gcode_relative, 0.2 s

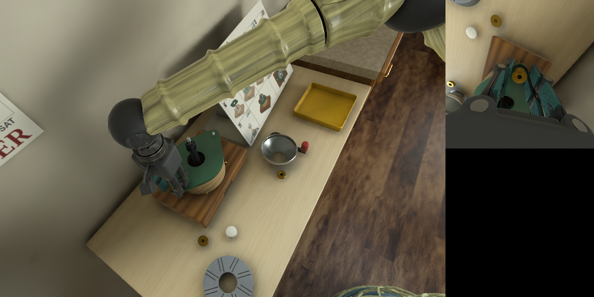R 836 69 145, 0 -1 -100, 97 24 0, 33. Camera 526 183 675, 41 -41 -82, -80 -58 -12

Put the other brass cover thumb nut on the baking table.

G91 G1 X-0.7 Y-0.4 Z-0.1 A0.2 B0.0 C-23.2 S33.0
